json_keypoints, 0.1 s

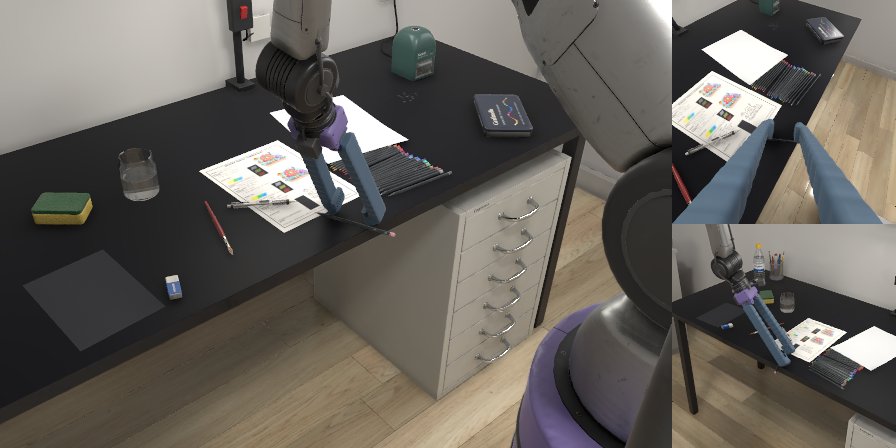R 697 -314 32, 18 -50 -85, -95 -31 -2, 54. Camera -49 502 765, 57 -59 -58, -72 -70 0
{"arm": {"points": [675.5, -255.0, 134.0, 732.8, -303.0, 33.0, 662.0, -325.9, 31.1]}}

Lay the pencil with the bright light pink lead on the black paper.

{"arm": {"points": [673.9, -258.3, 147.3, 731.2, -306.3, 46.3, 660.4, -329.2, 44.4]}}
